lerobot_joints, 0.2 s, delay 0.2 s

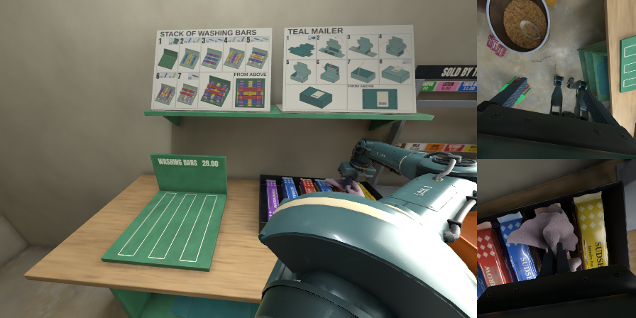R joints 84 122 -98 57 -79 68 -4, 22 -823 89, 9 -20 -98, -89 -46 1, 4. L joints 144 42 -119 94 -52 98 -136, 423 228 361, 0 0 -100, 0 -100 0, 110. Torso joints 347. Base. Head -55 26. Camera 82 -75 506, 52 -74 -44, -82 -57 0
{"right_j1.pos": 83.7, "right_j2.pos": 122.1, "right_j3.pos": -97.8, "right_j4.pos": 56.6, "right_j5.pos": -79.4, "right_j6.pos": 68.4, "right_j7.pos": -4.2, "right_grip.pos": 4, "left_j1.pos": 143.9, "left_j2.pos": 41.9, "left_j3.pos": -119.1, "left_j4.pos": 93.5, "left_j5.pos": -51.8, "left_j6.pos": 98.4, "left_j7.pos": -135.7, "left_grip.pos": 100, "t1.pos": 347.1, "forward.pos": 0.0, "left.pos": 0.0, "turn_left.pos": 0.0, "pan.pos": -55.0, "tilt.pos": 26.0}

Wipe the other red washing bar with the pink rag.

{"right_j1.pos": 81.4, "right_j2.pos": 136.6, "right_j3.pos": -98.3, "right_j4.pos": 78.3, "right_j5.pos": -81.6, "right_j6.pos": 68.8, "right_j7.pos": 2.9, "right_grip.pos": 0, "left_j1.pos": 143.7, "left_j2.pos": 42.0, "left_j3.pos": -119.2, "left_j4.pos": 93.9, "left_j5.pos": -52.0, "left_j6.pos": 98.0, "left_j7.pos": -135.6, "left_grip.pos": 100, "t1.pos": 350.2, "forward.pos": 0.0, "left.pos": 0.0, "turn_left.pos": 0.0, "pan.pos": -54.9, "tilt.pos": 26.0}
